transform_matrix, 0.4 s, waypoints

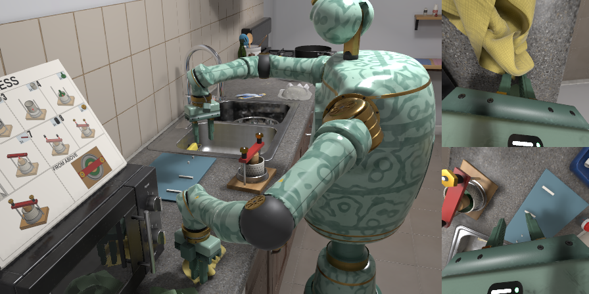R 485 -188 185, 0 0 -100, 78 62 0, 42. L 383 305 13, 1 0 -100, -90 44 -1, 17. Base. Camera 128 1126 726, 20 -90 -39, -98 -21 -4
right matrix: -0.623 0.782 -0.002 0.485 0.782 0.623 0.000 -0.188 0.002 -0.002 -1.000 0.185; gripper: 0.042
left matrix: -0.437 -0.899 0.009 0.383 -0.899 0.437 0.004 0.305 -0.007 -0.006 -1.000 0.013; gripper: 0.017
base: 0.000 0.000 0.000

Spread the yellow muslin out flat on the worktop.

right matrix: -0.623 0.782 -0.003 0.485 0.782 0.623 0.000 -0.188 0.002 -0.002 -1.000 0.185
left matrix: -0.439 -0.899 0.003 0.382 -0.899 0.439 0.006 0.305 -0.007 0.000 -1.000 0.009; gripper: 0.014
